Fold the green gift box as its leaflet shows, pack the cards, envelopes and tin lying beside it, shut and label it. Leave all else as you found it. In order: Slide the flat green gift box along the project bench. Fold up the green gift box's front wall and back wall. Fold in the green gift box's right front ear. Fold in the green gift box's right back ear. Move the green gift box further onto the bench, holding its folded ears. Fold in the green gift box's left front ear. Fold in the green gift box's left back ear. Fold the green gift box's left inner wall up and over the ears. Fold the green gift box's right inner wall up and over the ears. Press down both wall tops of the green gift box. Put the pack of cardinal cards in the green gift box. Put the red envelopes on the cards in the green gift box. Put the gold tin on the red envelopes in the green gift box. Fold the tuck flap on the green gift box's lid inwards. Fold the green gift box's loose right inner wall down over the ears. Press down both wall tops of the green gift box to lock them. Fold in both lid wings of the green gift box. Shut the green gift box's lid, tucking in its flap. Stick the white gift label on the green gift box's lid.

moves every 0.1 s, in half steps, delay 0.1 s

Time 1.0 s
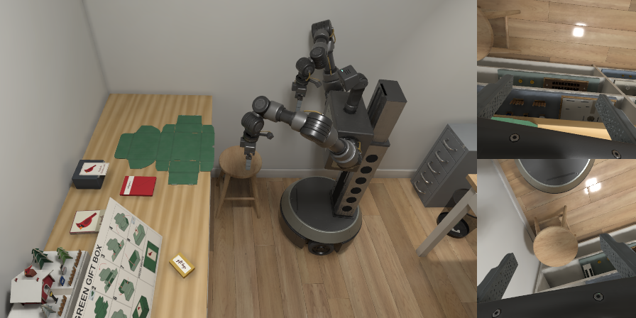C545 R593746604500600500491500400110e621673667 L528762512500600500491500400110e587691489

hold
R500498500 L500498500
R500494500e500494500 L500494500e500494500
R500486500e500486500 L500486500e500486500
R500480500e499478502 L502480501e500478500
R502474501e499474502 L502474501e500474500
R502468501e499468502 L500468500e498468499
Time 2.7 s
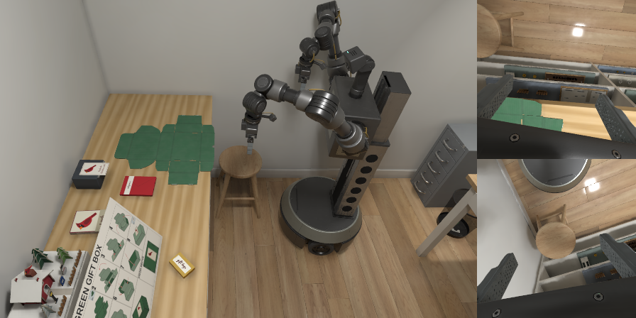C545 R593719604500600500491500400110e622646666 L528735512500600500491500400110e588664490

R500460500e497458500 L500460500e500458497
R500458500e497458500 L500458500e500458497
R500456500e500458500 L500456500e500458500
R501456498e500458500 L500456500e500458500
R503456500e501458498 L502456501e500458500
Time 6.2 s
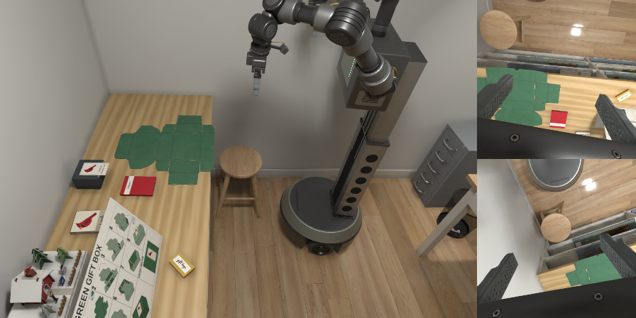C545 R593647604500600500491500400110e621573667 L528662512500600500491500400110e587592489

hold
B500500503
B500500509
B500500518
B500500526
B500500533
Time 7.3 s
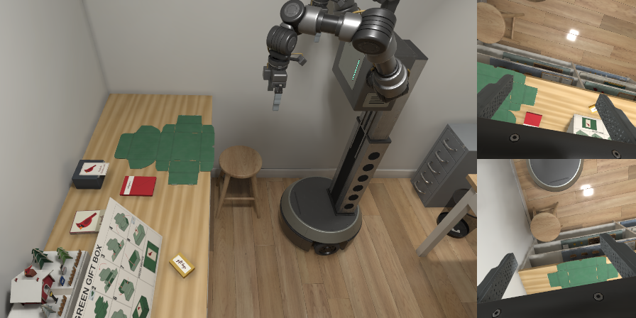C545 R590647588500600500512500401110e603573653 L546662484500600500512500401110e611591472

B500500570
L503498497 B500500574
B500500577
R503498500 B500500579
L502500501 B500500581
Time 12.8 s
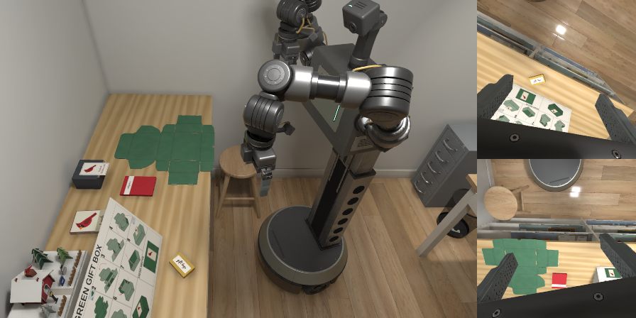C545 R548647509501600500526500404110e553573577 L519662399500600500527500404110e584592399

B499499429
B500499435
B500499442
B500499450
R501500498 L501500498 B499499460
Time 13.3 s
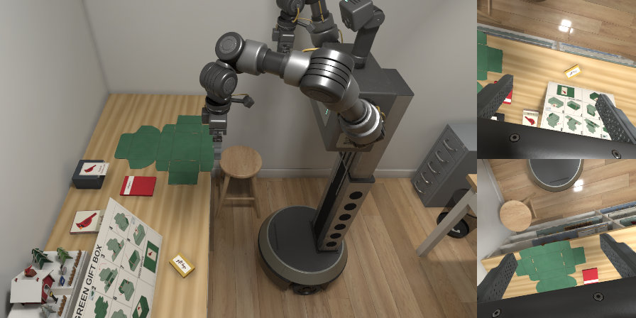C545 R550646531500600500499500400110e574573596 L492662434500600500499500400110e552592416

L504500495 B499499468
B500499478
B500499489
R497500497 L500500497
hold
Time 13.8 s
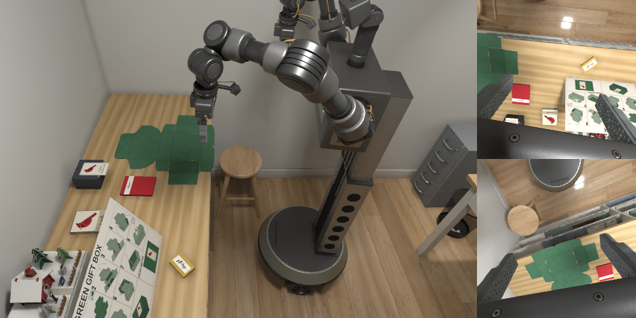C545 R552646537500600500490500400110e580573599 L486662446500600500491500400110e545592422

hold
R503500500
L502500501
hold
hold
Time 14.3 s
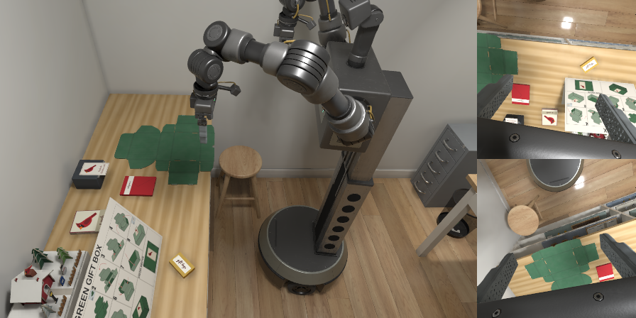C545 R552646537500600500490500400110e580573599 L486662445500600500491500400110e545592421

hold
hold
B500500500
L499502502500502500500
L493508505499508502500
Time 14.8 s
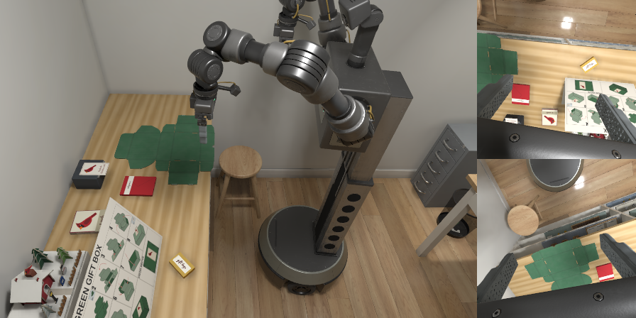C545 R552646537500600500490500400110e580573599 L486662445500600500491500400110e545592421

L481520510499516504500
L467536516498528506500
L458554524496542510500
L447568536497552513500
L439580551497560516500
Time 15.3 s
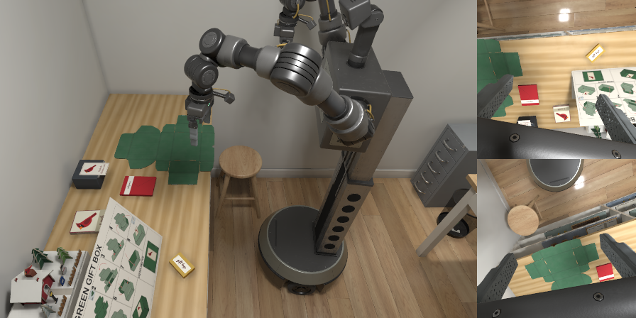C545 R552646537500600500490500400110e580573599 L478672449494600499465497406110e539597424

L435594568498570520500
L435606586501578523500
L439616609506584527500
L447618629511584533500
L460616649517582539500e447584520
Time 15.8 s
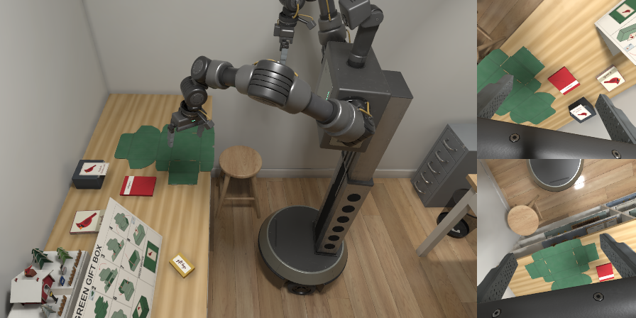C545 R552646537500600500490500400110e580573599 L462699472477597510415484450110e524614429

L475608670522574541500e451592526
L492594685531564543500e452606527
L505572694541550544500e458614527
L515546692550532544500e465620531
L521522681556516539500
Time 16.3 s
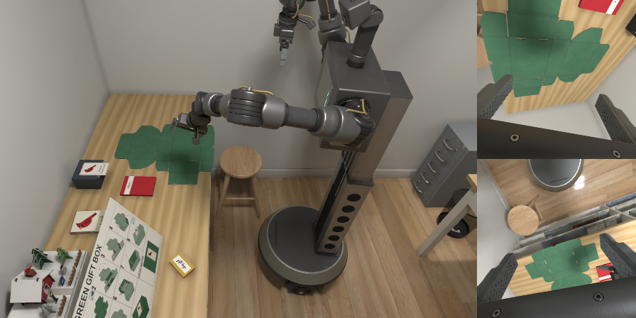C545 R552646537500600500490500400110e580573599 L457723514461579547409458494110e514635436

L523500661560500532500
L518484631561484524500
L512480596561470516500
L505484561557460508500e515638534
L502496525554452499500e526638534
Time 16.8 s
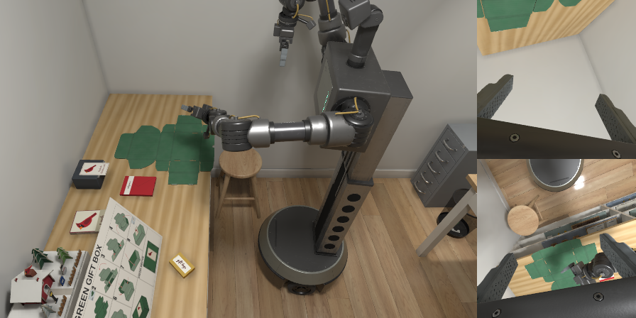C545 R552646537500600500490500400110e580573599 L462724555438529573426447459110e511676448

L501514493548446491500e536630532
L502534467540442482500e542618534
L507554450535442475500e547610531
L516570439529444470500e553600531
L526584435523446465500e556590528
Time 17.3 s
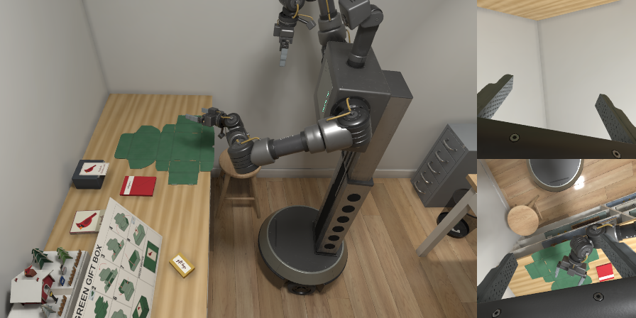C545 R552646537500600500490500400110e580574599 L463730551413516546451476416110e520702454

L536588438519452463500e554576526
L543592442516456464500e551566524
L548586449515462465500e545556521
L550580456512468468500e542548516
L546566466508474473500e535536515
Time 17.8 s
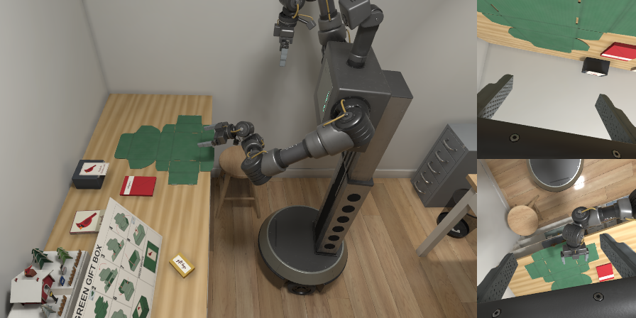C545 R552647537500600500490500400110e580574599 L474755534411544511490504401110e536724461

L539552473506480478500e529526512
L529536483503486484500e520518507
L516520490502492491500
L505506497
hold
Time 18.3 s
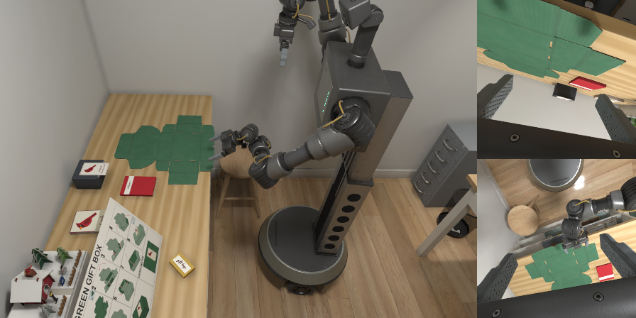C545 R552646537500600500490500400110e580573599 L482766529418557502504509400110e540728463

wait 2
R500500500
R496502499500504500500
R493502499497510500500
R489504498494514500500
R484506497494518500500
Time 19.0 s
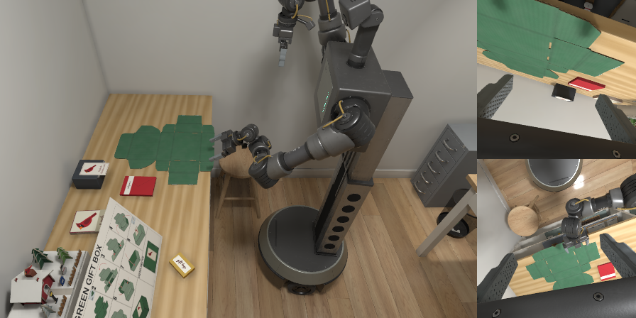C545 R551647537500600499486499401110e578574600 L482766529418557502504509400110e540728463

R481508497494522500500e490506505
R477508496493526499500e488508508
R474510493490532499500e481512513
R470512492490538499500e477516514
R466514494489540498500e474518514
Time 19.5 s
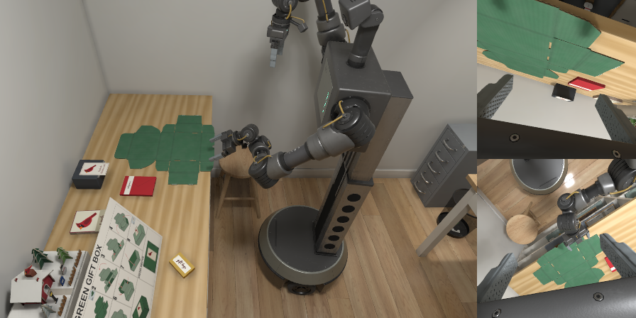C545 R545649535499600492461492408110e574577603 L482766529418557502504509400110e540728463

R460516494487544497500e474520517
R459518496486550495500e470522519
R457522494484556494500e469526520
R453524493484558494500e469528520
R449524495484562491500e467530522
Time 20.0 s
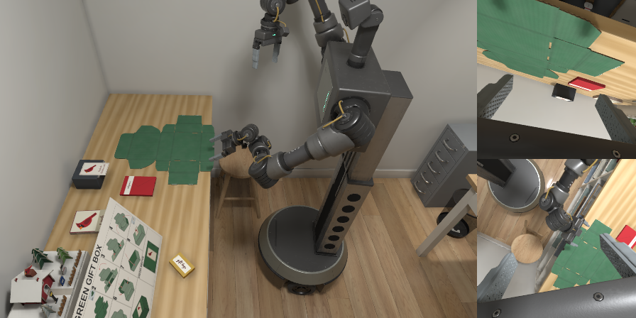C545 R534655534498598480424485437110e566584607 L482766529418557502504509400110e540728463

R446526498481566488500e466532523
R445532499481568486500e466536526
R443534501480572483500e465538525
R442536502479576482500e466542526
R439540502476580479500e468544528
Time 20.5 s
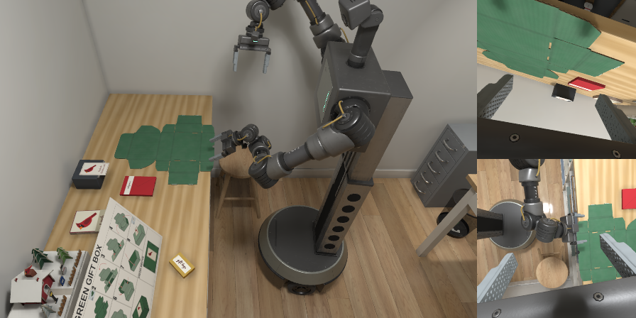C545 R518663533493594466400492498110e556594614 L482766529418557502504509400110e540728463

R438544507476582476500e469546529
R440546511477582475500e471548527
R439550515476584473500e471552527
R437554517473586471500e472554529
R440556519472586468500e475554529
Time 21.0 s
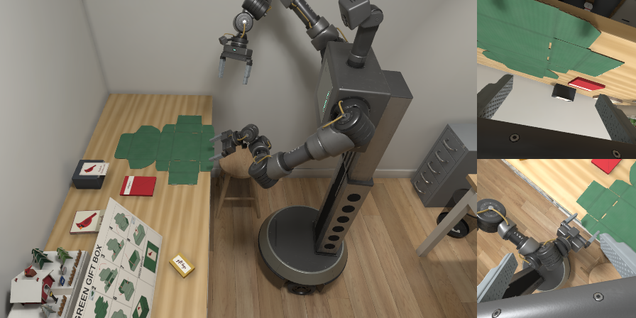C545 R501676536484588455429521567110e548607621 L482766529418557502504509400110e540728463

R442562526474588466500e478556526
R444564531471588466500e480556525
R447566533471586466500e483556528
R451570537469586465500e485558526
R454574540469586465500e488558526
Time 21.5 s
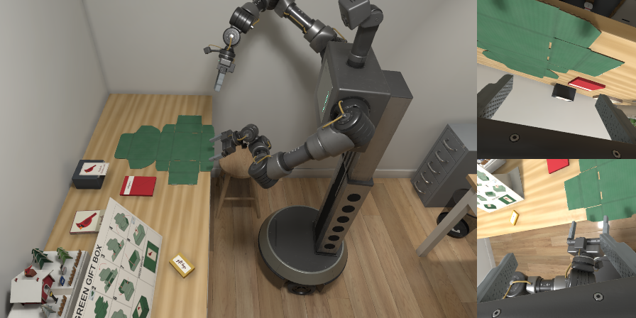C545 R487691543473583451501551586110e543619626 L482766529418557502504509400110e540728463

R459576544469586465500e490558523
R463576545470584468500e493556523
R468578549470584468500e496556523
R474578551468582469500e497554521
R478578555470580471500e500554521
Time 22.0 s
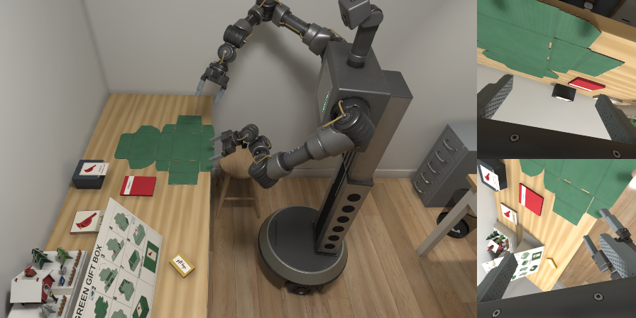C545 R476714556459579455577556530110e540638634 L482766529418557502504509400110e540728463

R484578555470578474500e501554520
R489576555471574475500e504552520
R494572556472570478500e507546519
R498570554473568479500e508544518
R502568555473566482500e508538515
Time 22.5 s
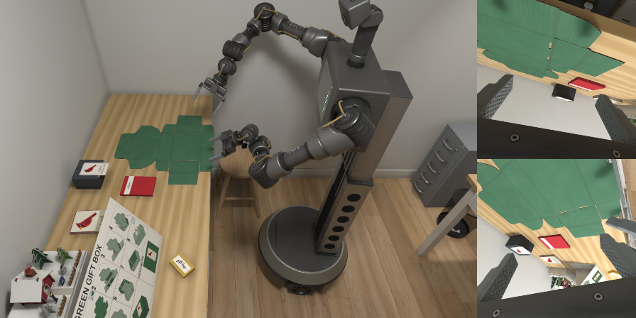C545 R472735571450579466583534457110e542652639 L482766529418557502504509400110e540728463

R505566552476562485500e508536512
R508562552478558486500e507538514
R509556548479554487500e509536514
R511552545480550490500e509530508
R514548542483546493500e509526511
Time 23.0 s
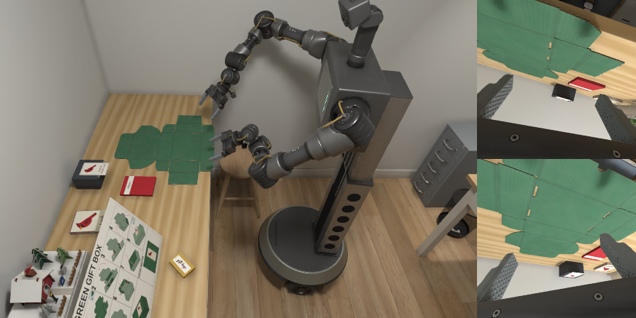C545 R474752585445581478550510414110e544661643 L482766529418557502504509400110e540728463

R514542539485542492500e509524511
R514538536487538494500e508522507
R513534530488532495500e508520507
R510526525490526496500e508516507
R510520519491522498500e506512505
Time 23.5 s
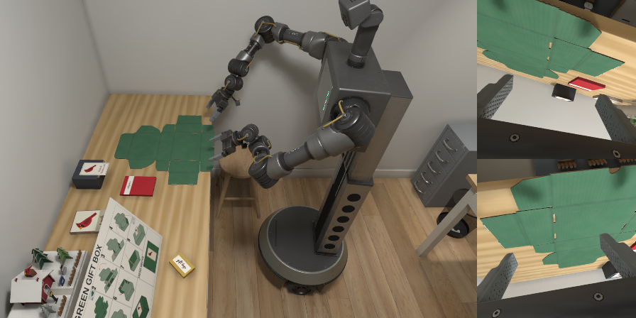C545 R477763595444582487516495401110e546667645 L482766529418557502504509400110e540728463

R508516515496518499500
R506512511497512500500
R503506505497506500500
hold
R500500500
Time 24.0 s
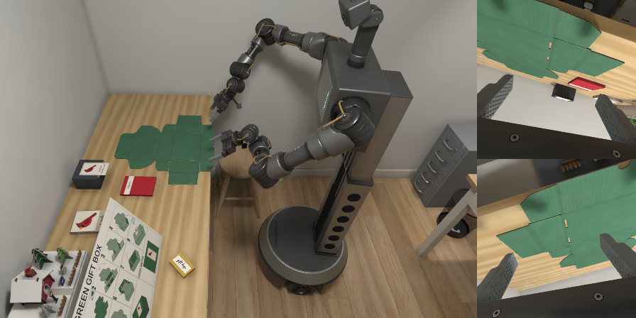C545 R479766598443581490504491400110e547669646 L482766529418557502504509400110e540728463

hold
hold
R493524505500500500497e503530497 L494526492501500498497
R488552511e504546495 L488552487
R487564515501500498500e498552485 L486566482
R482560514500500500497e495544482 L485564484500500500497
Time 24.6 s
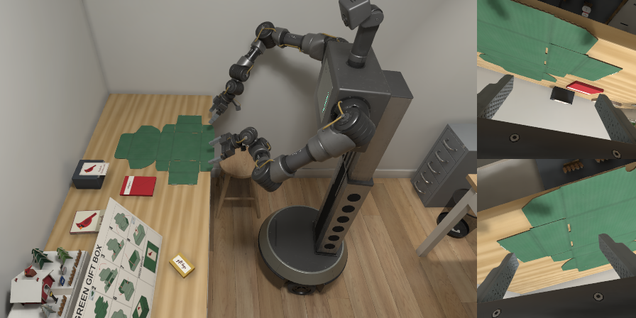C545 R477774600443582490504491400107e547677644 L480773527418557502504509401107e547734460

R484560512500500500500e494544479 L486564485
R488560511500500500497e493542478 L488560487500502500497
R493546502 L494546498500502500500
R499534492502500501497 L499534507500500500497
R501516487 L499516513
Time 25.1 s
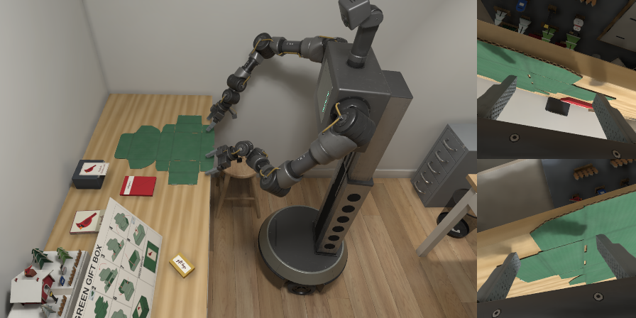C545 R474788601443582491504491400098e546686639 L477788525418557502504509400098e553739461

R502506489500500500497 L501506511500500500497
R499498492 L499502510
R500500497500500500497 L500502506501500498497
hold
R499500502500500500497 L500502503501502498497
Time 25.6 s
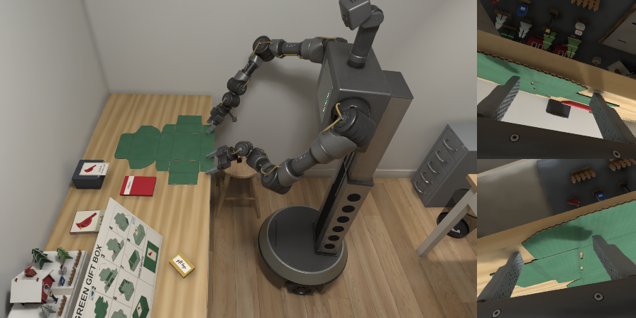C545 R474790599443582491504492400092e545687638 L477789527418557501505508400093e554739463

hold
R500500500500500500497 L499502502503500500497
hold
R500502500500500500497 L499502502501500498497
hold
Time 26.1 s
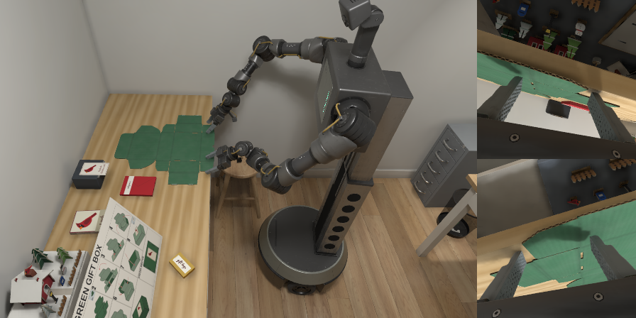C545 R474789599443582491504492400086e545687638 L477789527418557501505508400088e554739463

R497500500500500500497 L500502503502502501497
L500502503502502501500
R500500500500500500497 L500502500501500498497
L500502500501500498500
R500500500500500500497 L499500502503500500497
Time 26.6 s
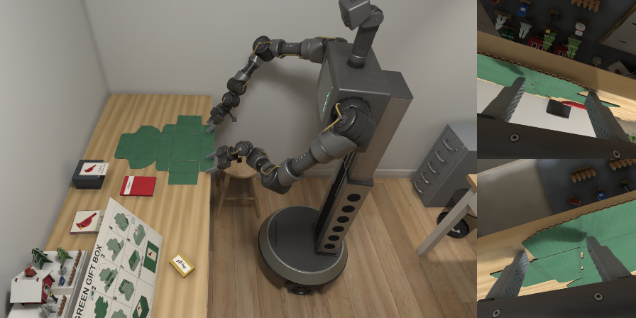C545 R474790599443581491504492400077e545687638 L477789527418558501504508400080e554739463

R500500500
R500500500500500500497 L500500500500500500497
L500502500500502500500
R500500500500500500497 L500500500500502500497
hold
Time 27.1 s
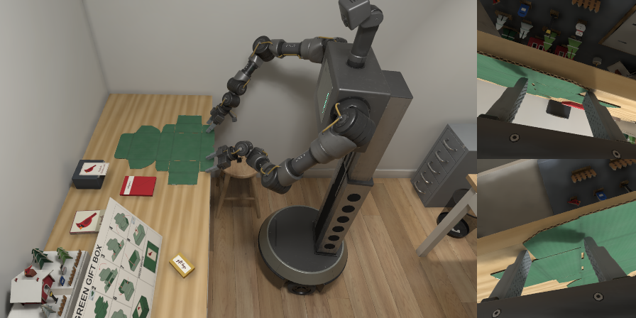C545 R474790600443581491504492400068e545687638 L477789527418557501504508400071e554739463

R498500499498500499497 L499500502501500498497
hold
R501500496500500500497 L500500503502500501497
R501500496
R501500493498498499497 L500500506502502501497
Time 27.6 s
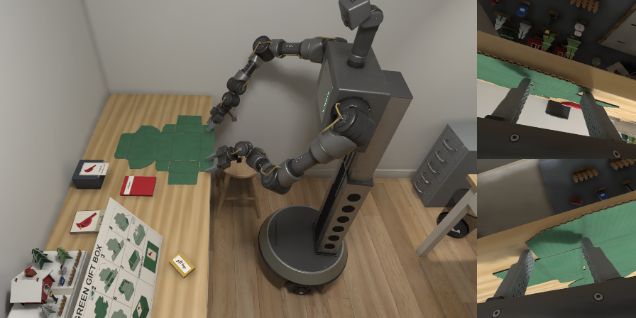C545 R474790600443582492503492400064e545687638 L477789527418557501505508400066e554739463

hold
L500500506
hold
R499498492497500500497 L500500506501500498497
R499498492497500500496
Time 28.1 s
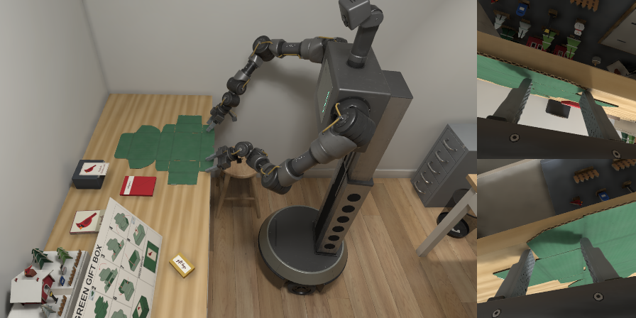C545 R474790601443582492503493400060e545687638 L477789526418557500505507400062e554739463

R499500489497498500500 L501500508503502500500
R499500489
hold
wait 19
R502500486 L505500504
R521500470 L523500489
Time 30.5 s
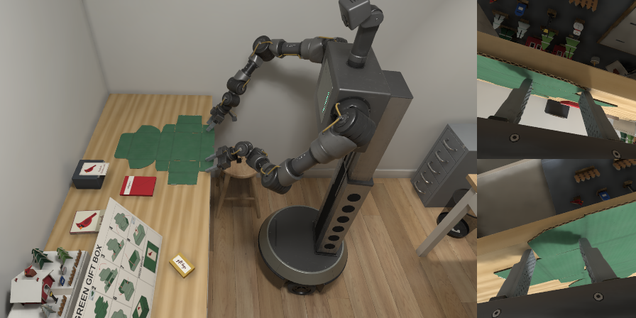C545 R474790601443582492503493400059e545687638 L477789526418557500505507400062e554739463

R539498452e502500501 L542500473
R546498447e502500501 L550500467503500500497
R538496454497498500511 L543498469504500498510
R523496477 L525496477503502500509
R506488500493496499497 L513492485499504502500
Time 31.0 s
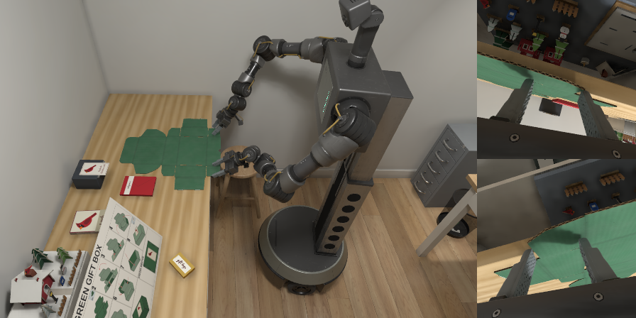C545 R483789592443582492504493400062e546687639 L487789518418558501505508400066e555741455

R502460510487492494497 L524486491481514515500
R504426498478486489500e517440541 L543476506464528529500
R507410483474482485497e515434537 L555474511454536537500e527514521
R509412468474480485497e510442528 L552476511451536537497e567536508
R511426445474480485497e501458511 L532488515451534537500e572538500
